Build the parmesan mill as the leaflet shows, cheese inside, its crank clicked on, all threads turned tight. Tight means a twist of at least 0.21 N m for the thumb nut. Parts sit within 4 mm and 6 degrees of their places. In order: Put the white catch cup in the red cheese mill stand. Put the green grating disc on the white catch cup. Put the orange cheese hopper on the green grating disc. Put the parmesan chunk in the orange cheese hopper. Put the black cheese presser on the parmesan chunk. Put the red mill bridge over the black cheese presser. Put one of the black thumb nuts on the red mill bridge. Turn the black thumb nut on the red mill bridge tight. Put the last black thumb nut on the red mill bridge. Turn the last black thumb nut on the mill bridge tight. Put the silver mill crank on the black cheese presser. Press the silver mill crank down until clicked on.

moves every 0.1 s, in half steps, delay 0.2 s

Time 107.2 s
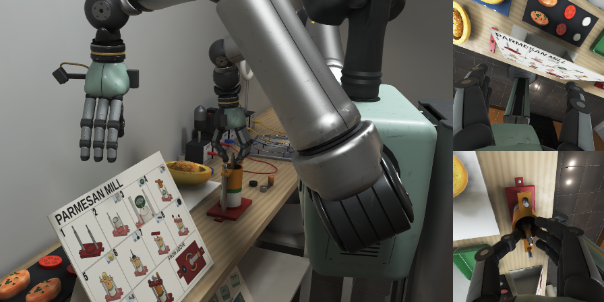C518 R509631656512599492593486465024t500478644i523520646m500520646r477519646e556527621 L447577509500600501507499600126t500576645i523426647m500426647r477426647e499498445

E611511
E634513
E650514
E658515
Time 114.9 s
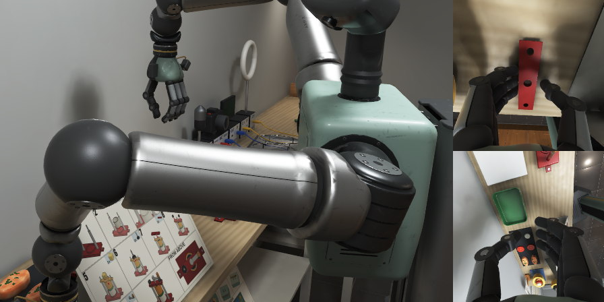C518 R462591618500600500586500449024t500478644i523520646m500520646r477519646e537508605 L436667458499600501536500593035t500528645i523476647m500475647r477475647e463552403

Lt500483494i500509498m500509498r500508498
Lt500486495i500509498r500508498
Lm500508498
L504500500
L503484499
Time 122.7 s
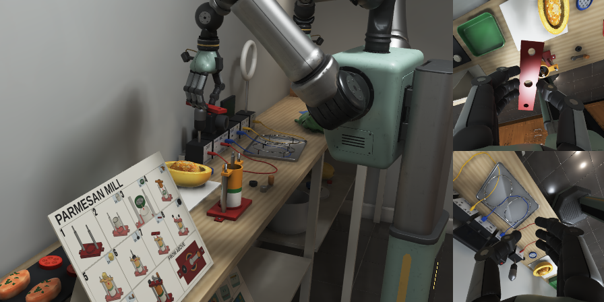C518 R568591787500600500557500418024t500478644i523520646m500520646r477519646e631508743 L488591654500600500572500570027t500522644i523478646m500478646r477478646e502507580

L508504496500486500500
L518512497500472500500
L528520495500454500500
L534524493500440500500
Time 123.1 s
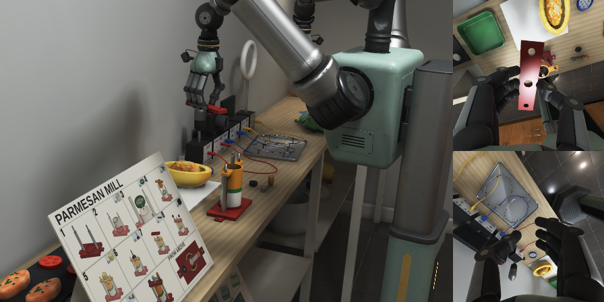C518 R568591786500600500557500418024t500478644i523520646m500520646r477519646e631508743 L488592654500600500569500573027t500522644i523478646m500478646r477478646e502507580

L538528493500434500500e492508498
L538528493502434500500e500500500
L540528493500432500500e494508502
L540528493500432500500e486516506
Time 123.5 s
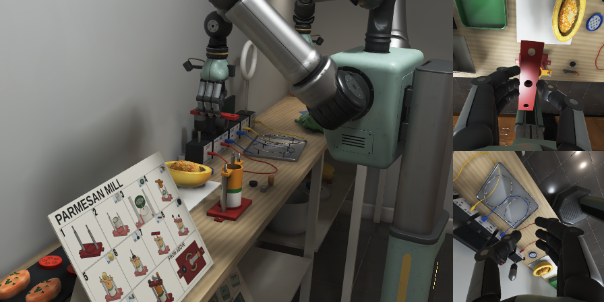C518 R568591787500600500557500418024t500478644i523520646m500520646r477519646e631508743 L495597654500600500533500594027t500522644i523478646m500478646r477478646e499510579

L538528495500432500500
L536528495500432500500
L536530493502432500500
L538528493502432500500
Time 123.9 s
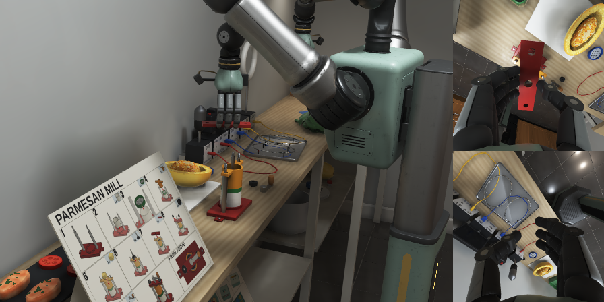C518 R568591787500600500557500418024t500478644i523520646m500520646r477519646e631508743 L503604653500600500482500598027t500522644i523478646m500478646r477478646e497513580

L540528493500432500500e488514514
L540528493500432500500e491514518
L538530493500434498500e489518518
L534530495500438498500
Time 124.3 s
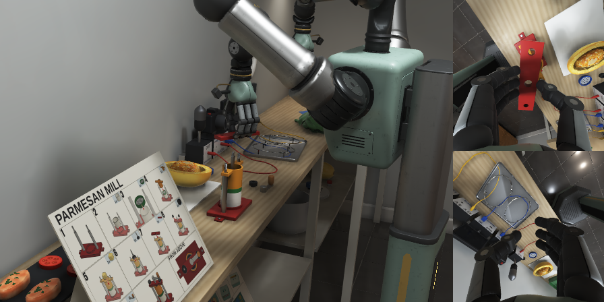C518 R568591787500600500557500418024t500478644i523520646m500520646r477519646e631508743 L511611652500600501436499577027t500522644i523478646m500478646r477478646e494517582

L526528495500452500500
L516524495500470500500
L508514496502486500500
hold
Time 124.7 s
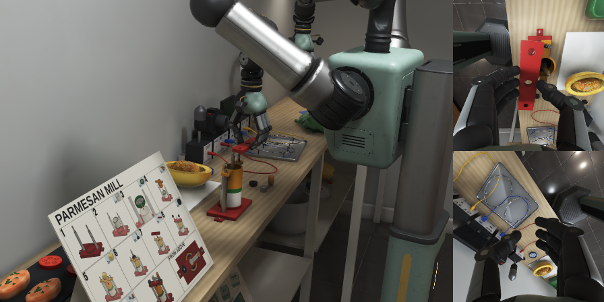C518 R568591787500600500557500418024t500478644i523520646m500520646r477519646e631508743 L519618651500600500409500541027t500522644i523478646m500478646r477478646e491521586

L502498496500500500500
hold
L498498498
L488500502
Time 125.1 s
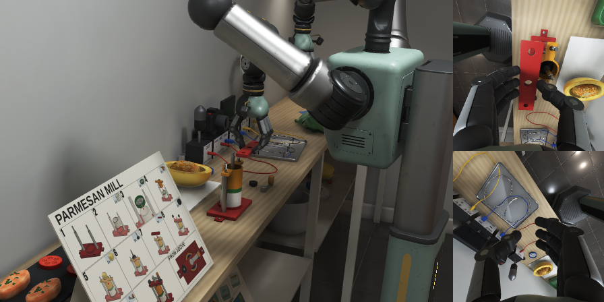C518 R568591787500600500557500418024t500478644i523520646m500520646r477519646e631508743 L519620651500600501406500535027t500522644i523478646m500478646r477478646e490522587

L476500505
L466500509498498500500
L460502511
L464502511
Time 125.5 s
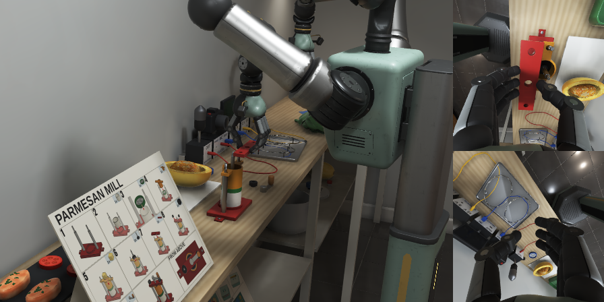C518 R568591787500600500557500418024t500478644i523520646m500520646r477519646e631508743 L517620652500600501407500536027t500522644i523478646m500478646r477478646e490522587

L472500507500500502500t500487496i500509497
L486498502
hold
hold
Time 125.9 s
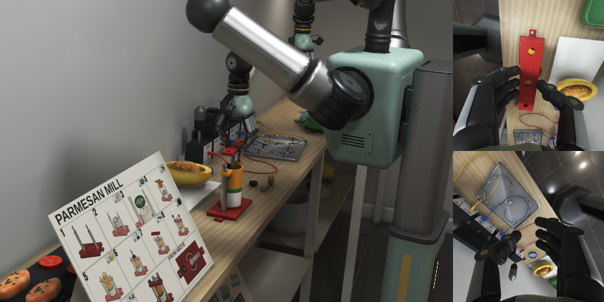C518 R568591787500600500557500418024t500478644i523520646m500520646r477519646e631508743 L509620655500600499406500534027t500523644i523478646m500478646r477478646e489524588

hold
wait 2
L500498498
hold
L500498498
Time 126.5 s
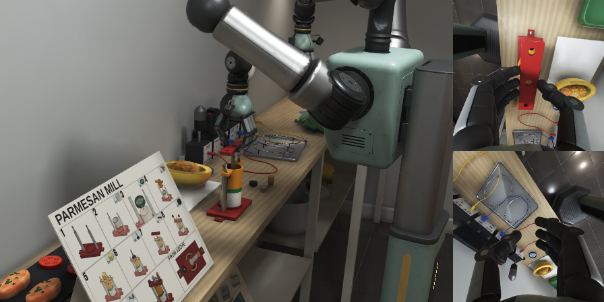C518 R568591787500600500557500418024t500478644i523520646m500520646r477519646e631508743 L508620655499600499406500535027t500523644i523479646m500478646r477478646e489524588

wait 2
L500500496
L502504496e502498502
L502506494
L502508496
L502510496
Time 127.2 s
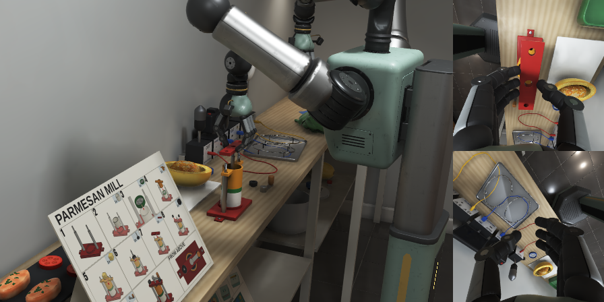C518 R568591787500600500557500418024t500478644i523520646m500520646r477519646e631508743 L508621655499600499406500535027t500523644i523479646m500478646r477478646e490524588

L502510496
L500508498
L502508498
L502510496
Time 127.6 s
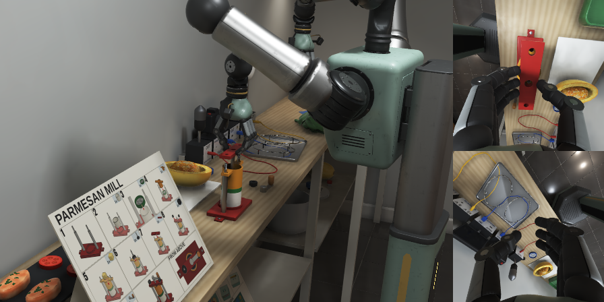C518 R568591787500600500557500418024t500478644i523520646m500520646r477519646e631508743 L508623655499600499406500535027t500523644i523479646m500478646r477478646e489525589

L500510496
L500508496
L502508498
L502510498
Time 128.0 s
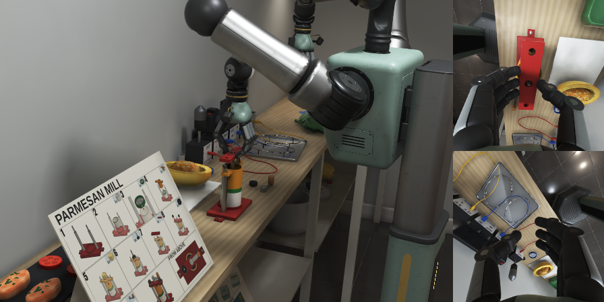C518 R568591787500600500557500418024t500478644i523520646m500520646r477519646e631508743 L508626655499600499406500535027t500523644i523479646m500478646r477478646e488526589

L500510496
L500510496
L502508496
L502508498
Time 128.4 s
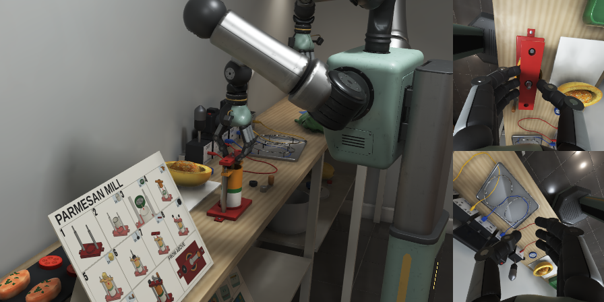C518 R568591787500600500557500418024t500478644i523520646m500520646r477519646e631508743 L508628655499600499406500535027t500523644i523479646m500478646r477478646e488527590

L502508498
L502510496502500500500
L500510496
L500508496
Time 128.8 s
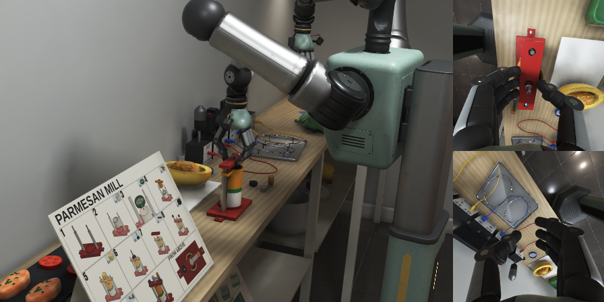C518 R568591787500600500557500418024t500478644i523520646m500520646r477519646e631508743 L508630655499600499406500535027t500523644i523479646m500478646r477478646e487529591

L500508496
L500508494
L500504494
hold
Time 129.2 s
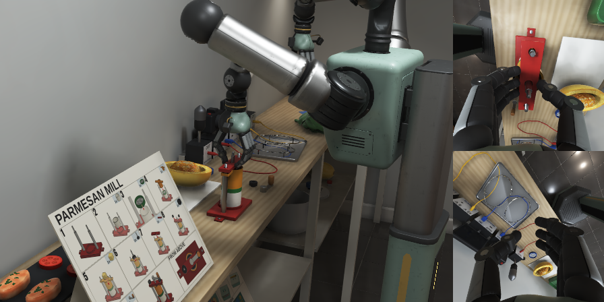C518 R568591787500600500557500418024t500478644i523520646m500520646r477519646e631508743 L508633655500600500406500535027t500523644i523479646m500478646r477478646e486530591

hold
Lt500489497i500506499m500505499r500505499
Lt500496499i500502500m500502500r500502500
Lt500501500i500499500m500499500r500499500
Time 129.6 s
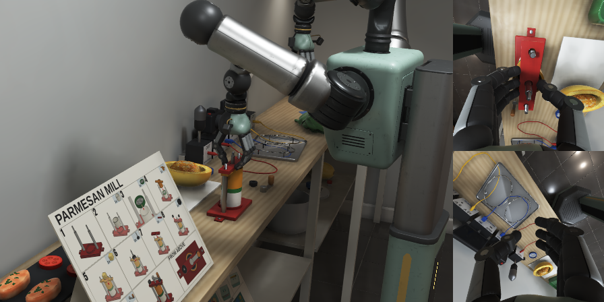C518 R568591787500600500557500418024t500478644i523520646m500520646r477519646e631508743 L508633655500600500406500535027t500523644i523479646m500478646r477478646e486531591

hold
Lt500501500m500499500r500499500
L502500496t500501500i500499500m500499500r500499500
Lt500503500i500497500m500497500r500497500
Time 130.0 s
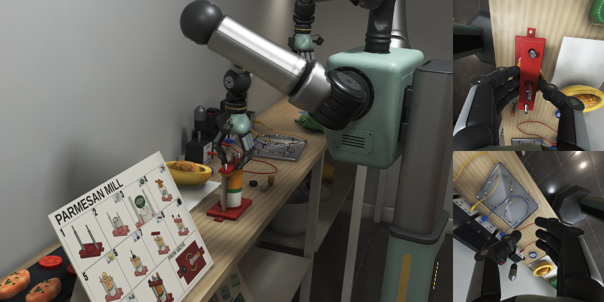C518 R568591787500600500557500418024t500478644i523520646m500520646r477519646e631508743 L508633655500600500406499535030t500525644i523477646m500477646r477477646e486531591

Lt500507500i500494500m500494500r500494500
Lt500508500i500494500r500492500
Lt500507500m500495500r500493500
Lt500503501r500497501
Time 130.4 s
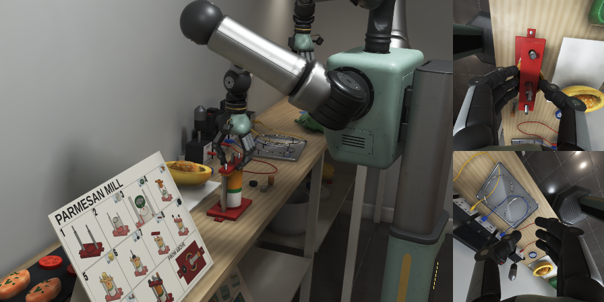C518 R568591787500600500557500418024t500478644i523520646m500520646r477519646e631508743 L508633654499600500406500534038t500529644i523473646m500473646r477473646e486531591

Li500499501m500497501r500500501
hold
Lt500499500i500499500m500498501r500501500
hold
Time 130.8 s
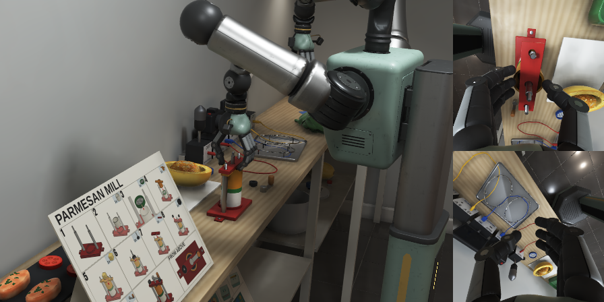C518 R568591787500600500557500418024t500478644i523520646m500520646r477519646e631508743 L508634654500600500406500535045t500533645i523470646m500470646r477469647e486531591

Lm500501500
Lm500501500
L500496498t500498500i500501500m500502500r500502500
L500482498
L500466496t500492498i500504500m500504499r500504499
L496446496500498500500t500498500i500502501m500502500r500502500e515468483
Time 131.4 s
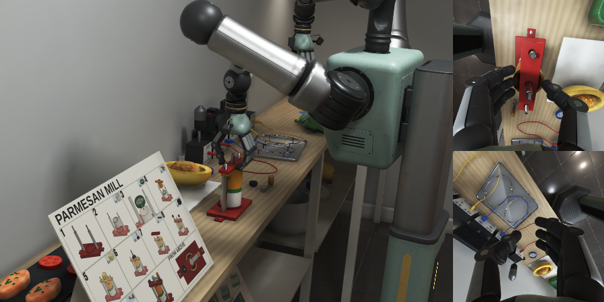C518 R568591787500600500557500418024t500478644i523520646m500520646r477519646e631508743 L508633654500600500406500535044t500532645i523470646m500470647r477470647e486531591

L486434496500494500500t500494499i500502500m500504500r500503500e519462479
L466436495500488500500t500502500i500500501m500500501r500500501
L444448492500482500500i500500499m500499500r500499500
L428466493500478500500i500499500m500499500r500499500
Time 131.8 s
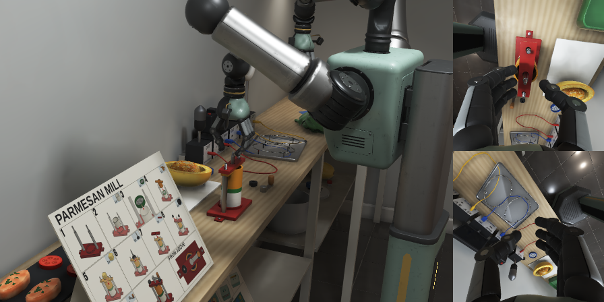C518 R568591787500600500557500418024t500478644i523520646m500520646r477519646e631508743 L505621654499600500405499532037t500527644i523472647m500473647r477473647e489524587

L424482493500476500500t500501501i500500499
L440490492500480500500i500500501e506490496
L460492493500488502500i500500501e514478504
L482494497500494502500i500500501e510486506
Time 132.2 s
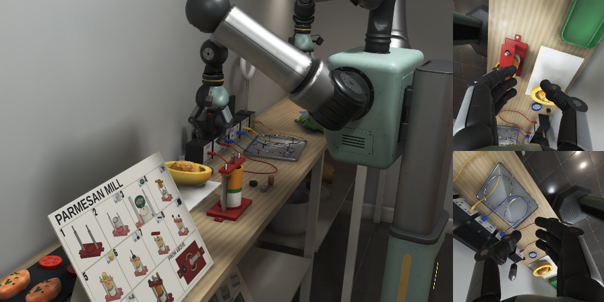C518 R568591787500600500557500418024t500478644i523520646m500520646r477519646e631508743 L490614653500600500401500515040t500530645i523472646m500472647r477472647e489523581

Li500500499
hold
hold
B500499499
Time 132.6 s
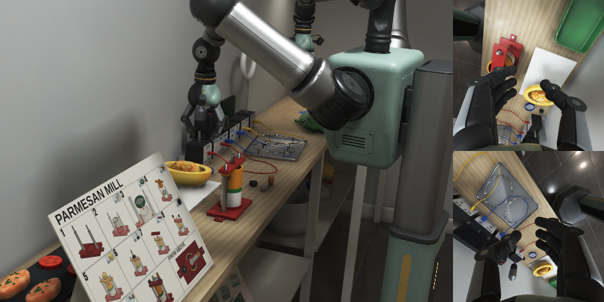C518 R568591787500600500557500418024t500478644i523520646m500520646r477519646e631508743 L486614653500600500401500511040t500530645i523472647m500472647r477472647e491520581

B502492491
B505480477
L504498504 B509467463
B511456451
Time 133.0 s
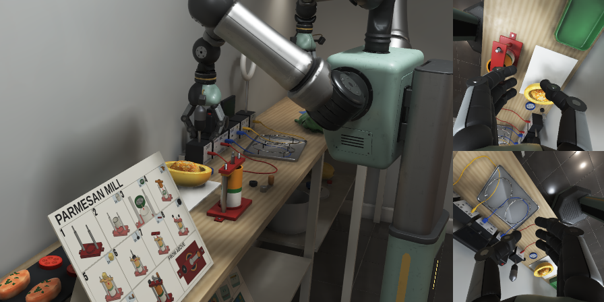C518 R571590788500600501555500417024t500478644i523520646m500520646r477519646e632508744 L487614656500600501401500513040t500530645i523472646m500472647r477472647e491520584

B512449443
B512446441
B512449444
B510457452
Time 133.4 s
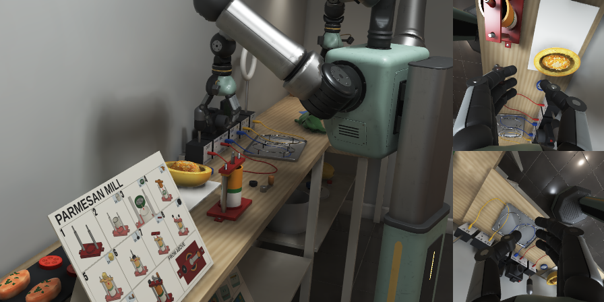C518 R604592813500600500541500409024t500478644i523520646m500520646r477519646e654508757 L500614696500600500404500529040t500530645i523472646m500472647r477472647e492520618

B508467461
B505481476
hold
hold
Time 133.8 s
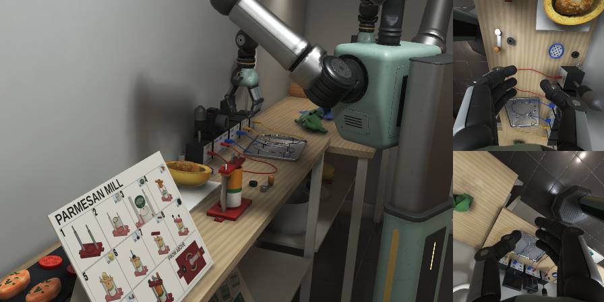C518 R637591829499600500529500404024t500478644i523520646m500520646r477519646e681508767 L517614727499600500409499541040t500530645i523472646m500472647r477472647e499520654

hold
hold
hold
hold
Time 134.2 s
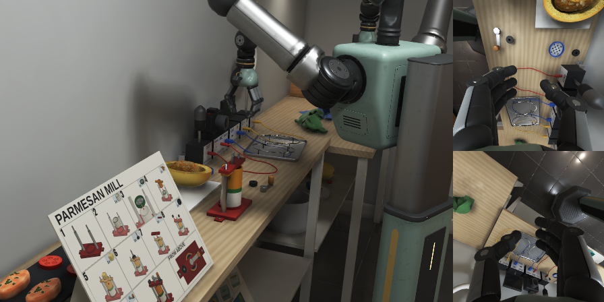C518 R636590827500600501528500404024t500478644i523520646m500520646r477519646e683508767 L516614726500600501409500542040t500530645i523472646m500472647r477472647e499520657

hold
hold
hold
hold
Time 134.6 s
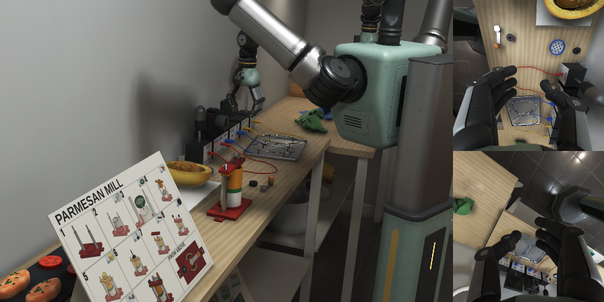C518 R638592829500600500528500404024t500478644i523520646m500520646r477519646e683508768 L517614728499600500409499542040t500530645i523472646m500472647r477472647e500520658

L479506501502494499500
L457516510503486501500
L431526515503478501500
L412532515504472499500
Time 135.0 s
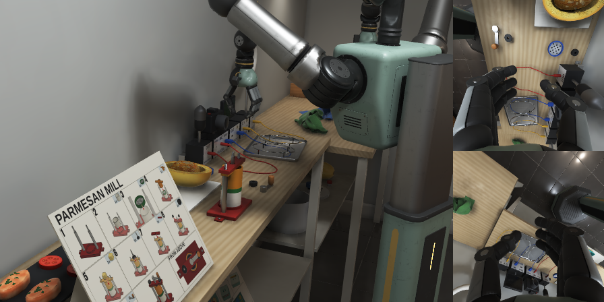C518 R637591829500600500528500404024t500478644i523520646m500520646r477519646e683508768 L514615728500600501408499539040t500530645i523472646m500472647r477472647e499521657

L401536515506470500500
L400534518506470500500
L401534520506470500500e489532517
L404536518506470500500
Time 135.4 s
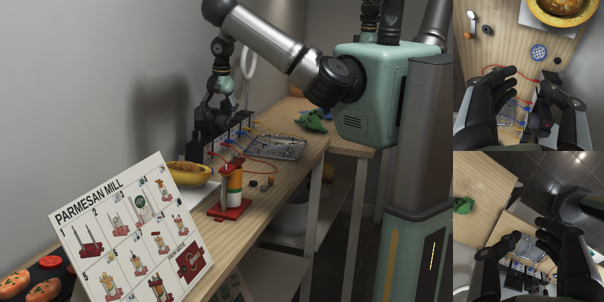C518 R637591829500600500528500404024t500478644i523520646m500520646r477519646e683508768 L494622732500600503402499518040t500530645i523472646m500472647r477472647e495527658

L413544517504472500500e485550523
R501498497 L426556514504476500500e481562524
L452568509504484500500
L475574503503492501500
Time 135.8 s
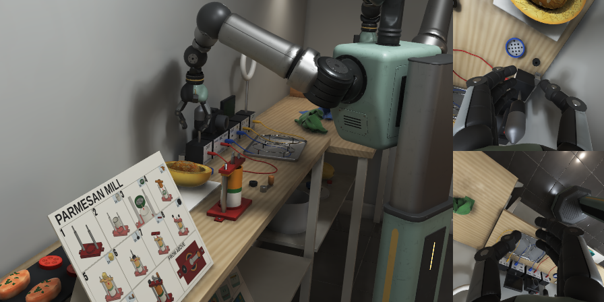C518 R637591829500600500528500404024t500478644i523520646m500520646r477519646e683508768 L473632737500600507400500496040t500530645i523472646m500472647r477472647e492536661

L493574498
L501572497
L501564497e491556510
L501550497e493544505
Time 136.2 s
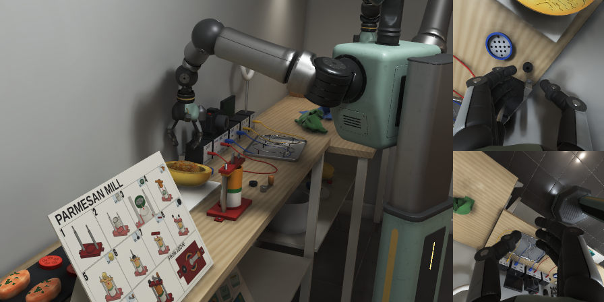C518 R637591829500600500528500404024t500478644i523520646m500520646r477519646e683508768 L468648738499600507400500491040t500530645i523472646m500472647r477472647e489547665

L501528497e498524507
Le500510506
L501498497
hold
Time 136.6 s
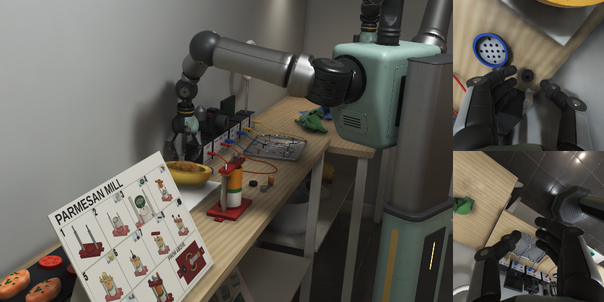C518 R637591829500600500528500404024t500478644i523520646m500520646r477519646e683508768 L468658738499600508400499491040t500530645i523472646m500472647r477472647e488556666

L501500497
L501510502
L502520506502500499500
L502526506
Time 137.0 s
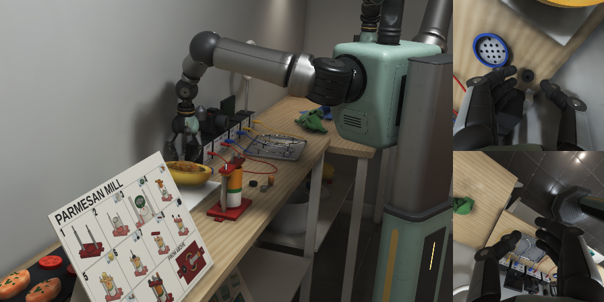C518 R637591829500600500528500404024t500478644i523520646m500520646r477519646e683508768 L468658738499600508400499491040t500530645i523472646m500472647r477472647e487556666

L503528501
L501526497
L499516498
L501508497
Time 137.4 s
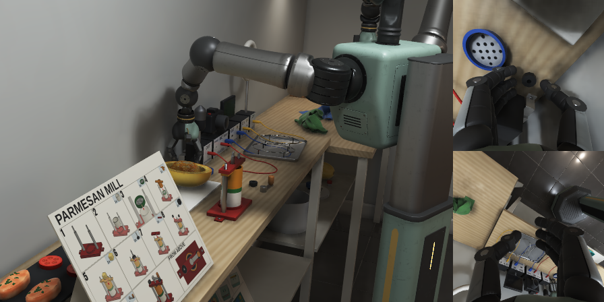C518 R637591829500600500528500404024t500478644i523520646m500520646r477519646e683508768 L468664739499600508400500491040t500530645i523472646m500472647r477472647e488560668

hold
hold
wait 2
L499498498t500498500i500501501m500502500r500502500
Lt500494500i500504501m500506500r500505500
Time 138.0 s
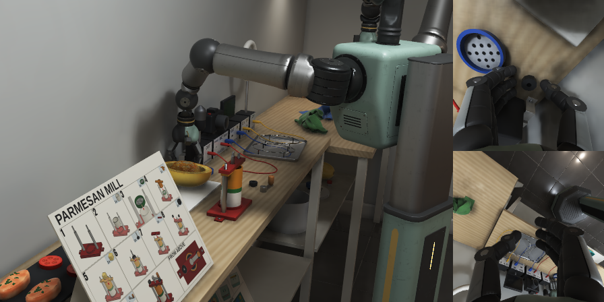C518 R637591829500600500528500404024t500478644i523520646m500520646r477519646e683508768 L468666739499600508400500491040t500530645i523472646m500472647r477472647e488561668

L499498498i500508500r500509500
Lt500494500m500506500r500505500
Lt500494500i500506500m500506500r500505500
Lt500494500i500505500m500505500r500504500
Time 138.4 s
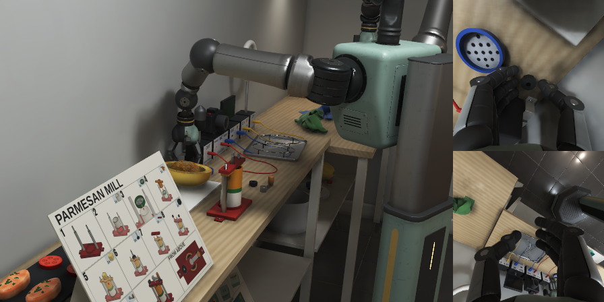C518 R637591829500600500528500404024t500478644i523520646m500520646r477519646e683508768 L468666739499600508400500491030t500525645i523477647m500477647r477478647e488561668

Lt500496498i500501499m500502499r500502499
Lt500489495i500504498m500506497r500505498
Lt500483493i500507497m500510496r500507497
Lm500512496r500507498
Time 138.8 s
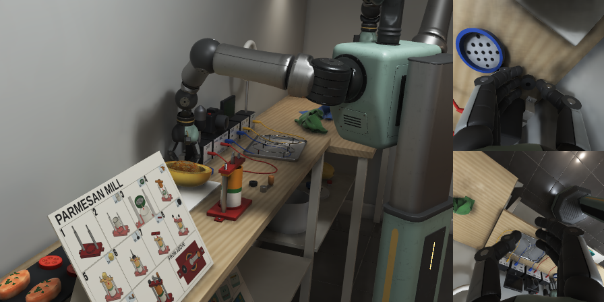C518 R637591829500600500528500404024t500478644i523520646m500520646r477519646e683508768 L468666739499600508400500491025t500521645i523481646m500479647r477482646e488561668

Li500506499m500515496r500506499
Lm500519494r500504499
Li500503500m500520494
Lt500489496m500521494r500502500
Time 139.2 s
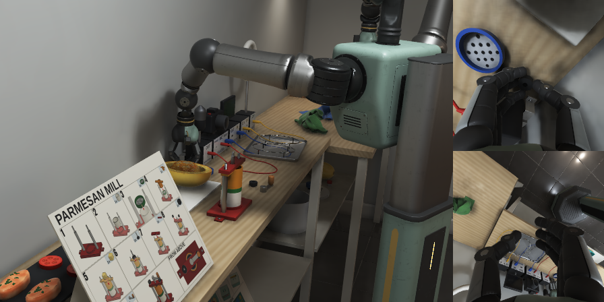C518 R637591829500600500528500404024t500478644i523520646m500520646r477519646e683508768 L468666739499600508400500491022t500515643i523489644m500476648r477489644e488561668

Lr500502500
Lm500518495r500501500
Lt500491497i500499500m500516495
Lt500494499i500498501m500515496r500498501
Lt500496499i500497501m500514496r500497501
Lt500496499i500497501m500513496r500497501
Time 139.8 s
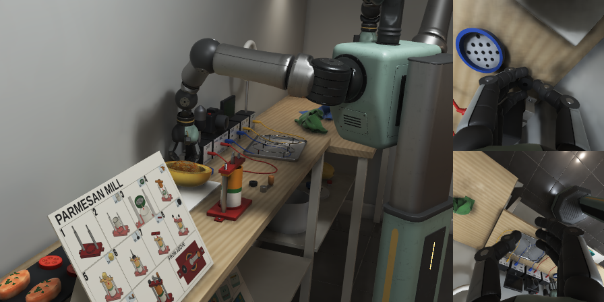C518 R637591829500600500528500404024t500478644i523520646m500520646r477519646e683508768 L468666739499600508400500491022t500516643i523490644m500476648r477492644e488561668

Lt500497499i500497501m500512497r500497501
Lt500498499i500497501m500511497r500497501
L501496497m500510497
L502482495m500512497
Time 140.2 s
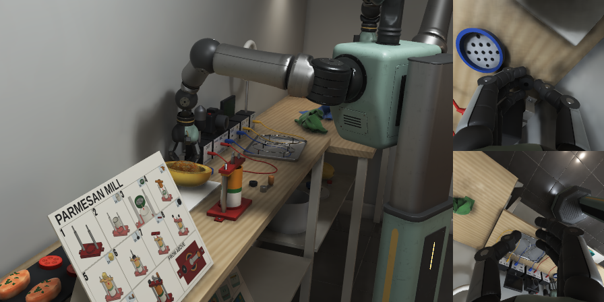C518 R637591829500600500528500404024t500478644i523520646m500520646r477519646e683508768 L468666739499600508400500491023t500518644i523487645m500477648r477489645e488561668

L501462491t500494498m500512496
L501442491t500492498i500501500m500512496r500501500
L501428491t500491497i500502499m500512496e504458494
L502420495t500490497e508454499
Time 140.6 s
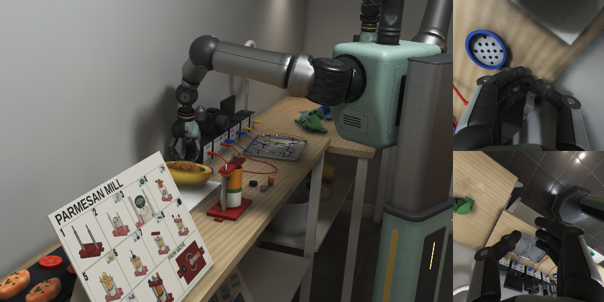C518 R637591829500600500528500404024t500478644i523520646m500520646r477519646e683508768 L468660739499600509400500491023t500519645i523486645m500479647r477487645e487559667

L503414497499498498500t500491497e509456497
L506410493499490498500t500492498e508458493
L512414487499480498500t500493498i500500501m500511497e506460487
L528424479500458496500i500499501e502466476
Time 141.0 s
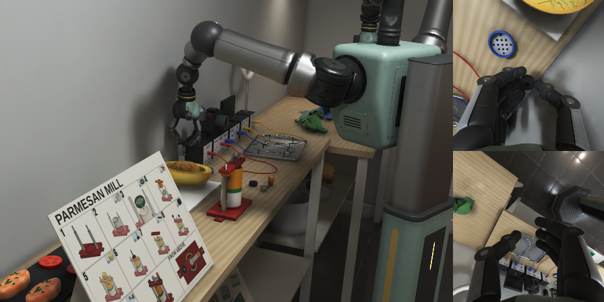C518 R637591829500600500528500404024t500478644i523520646m500520646r477519646e683508768 L469642738499600509401500489022t500519645i523487645m500479647r477488645e488549664

L540438470500440496500t500494498m500510497r500499500e501468468
L545454466500432496500t500495498i500499500e502472470
L548466468500428494500t500496499m500509497e503474473
L548472468500426494500i500499500r500499500e504474475
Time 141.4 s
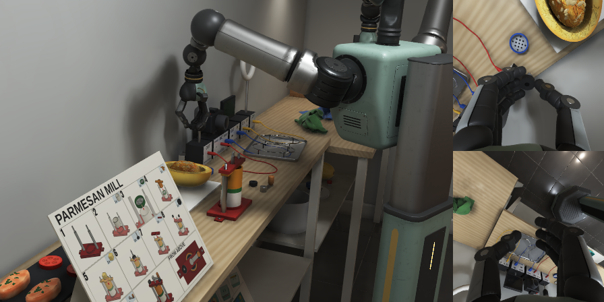C518 R637591829500600500528500404024t500478644i523520646m500520646r477519646e683508768 L475627734499600509410503456023t500519645i523487645m500479647r477488645e488540657

L548472468500426494500m500511496e507468474
L547472466500428494500t500494498e506478475
L549472465500428494500e506480475
L548472468500428494500m500510497e506478476
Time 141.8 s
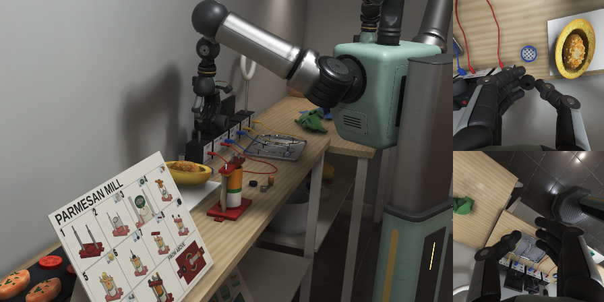C518 R637591829500600500528500404024t500478644i523520646m500520646r477519646e683508768 L486621727498600508448506415023t500520645i523486645m500479647r477487645e489534649

L546472468500430494500t500493498e509474478
L537478474500444494500r500501500e511474483
L527486481500460496500e508484488
L514492491501478497500
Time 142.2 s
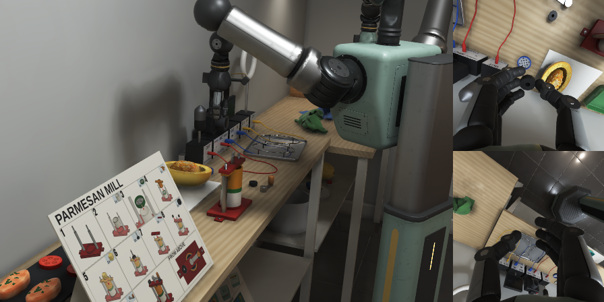C518 R637591829500600500528500404024t500478644i523520646m500520646r477519646e683508768 L496615720499600508497508400023t500520645i523486645m500479647r477487645e491529643

hold
hold
hold
B500500501
